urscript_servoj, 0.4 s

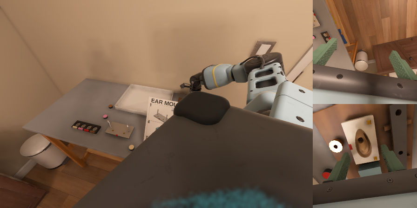R joints 110 85 -135 77 -80 54 -33, 317 -660 848, 0 0 -100, 38 -93 1, 64. L joints 121 31 -75 86 -74 115 -119, 459 175 1281, 0 0 -100, 0 100 0, 110. Torso joints 501. Base. Head -47 44. Camera 91 -61 1430, 49 -53 -69, -74 -68 0
servoj([1.9229, 1.4783, -2.3603, 1.3484, -1.3965, 0.9480, -0.5798]) # right
rq_move(106) # right
servoj([2.1119, 0.5483, -1.3118, 1.5039, -1.2861, 2.0084, -2.0839]) # left
rq_move(0) # left
set_torso([0.501])
set_base([0.000, 0.000, 0.0000])
set_head([-0.8269, 0.7643])

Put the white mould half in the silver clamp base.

servoj([1.7336, 1.4435, -2.2354, 1.3063, -1.3638, 0.8891, -0.5970]) # right
set_base([0.000, 0.000, -0.0001])
set_head([-0.8244, 0.7640])
